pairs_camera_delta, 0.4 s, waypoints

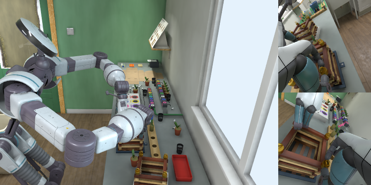R 18 266 1463, -2 91 42, 16 -41 90, 14, tips 24 33 133, 26 82 135, 9 53 87. L -118 212 1573, -5 90 43, -26 -43 87, 14, tips 24 -34 133, 26 -82 135, 9 -55 86. Base. Camera 976, 3 -91 -42

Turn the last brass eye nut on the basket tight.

R: position x=-1 y=+0 z=+2 rotation rx=+1.3 ry=-35.0 rz=-15.5 grip=-1 thumb thumb_x=+0 thumb_y=+0 thumb_z=+0 index index_x=+0 index_y=+0 index_z=+0 middle middle_x=+0 middle_y=+1 middle_z=+5 | L: position x=-1 y=-1 z=+2 rotation rx=+1.0 ry=-27.2 rz=-13.7 grip=-1 thumb thumb_x=+0 thumb_y=+0 thumb_z=+0 index index_x=+0 index_y=+0 index_z=+0 middle middle_x=+0 middle_y=+1 middle_z=+6 | base forward=+0 left=+0 turn_left=+0.0
